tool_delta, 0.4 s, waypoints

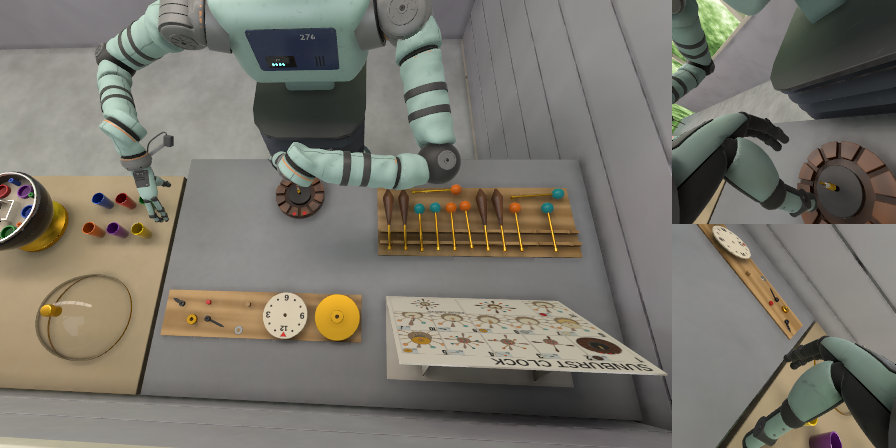R -495 779 371, -1 100 0, 7 0 -100, 81, tips 13 -10 103, 18 89 104, 3 90 105. L -166 763 430, 0 100 0, 73 0 -69, 62, tips 12 -2 104, 20 -77 105, 5 -76 105. Base. Camera 1619, -6 93 36, 100 6 0

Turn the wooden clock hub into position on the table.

R500500500 L503514520500500501501t500500500i500500500m500500500 B500500500
